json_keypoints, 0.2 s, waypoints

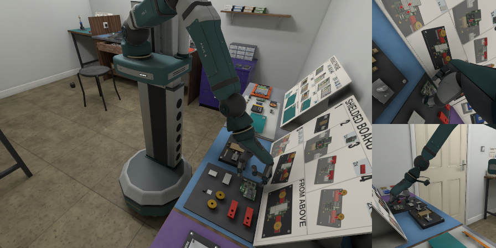R 299 636 33, 31 1 -95, -3 100 0, 32, tips 15 14 124, 15 79 125, 6 43 74. Base. Camera 712 617 483, -72 -38 -58, -49 87 4
{"arm": {"points": [262.5, 635.2, 146.9, 300.1, 609.9, 32.8, 298.4, 662.1, 32.6], "thumb": [14.9, 14.0, 124.5], "index": [15.1, 78.8, 125.4], "middle": [6.2, 43.5, 73.9]}, "base": [0.0, 0.0, 0.000]}

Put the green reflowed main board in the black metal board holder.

{"arm": {"points": [261.5, 636.5, 146.4, 299.1, 611.4, 32.3, 297.5, 663.3, 32.1], "thumb": [15.0, 14.1, 124.5], "index": [15.1, 79.0, 125.4], "middle": [6.2, 43.5, 73.8]}, "base": [-0.1, 0.0, 0.000]}
